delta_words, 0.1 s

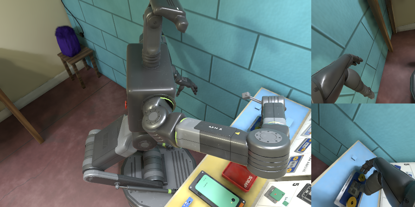R 408 842 613, -1 100 -1, 62 1 79, 36, tips 15 21 124, 24 72 125, 7 73 125, -10 41 65, -21 39 58. L 102 1078 1009, 0 100 0, -100 0 -9, 96, tips 15 12 123, 21 -106 124, 4 -106 125, -13 -107 122, -28 -104 102. Base. Camera 1688, -7 75 66, 100 9 0

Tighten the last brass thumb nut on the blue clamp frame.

R right 2 near 1 ccw 15 close 1t499499501i500501500m500500500r500500500l500500501 L right 0 B500500500
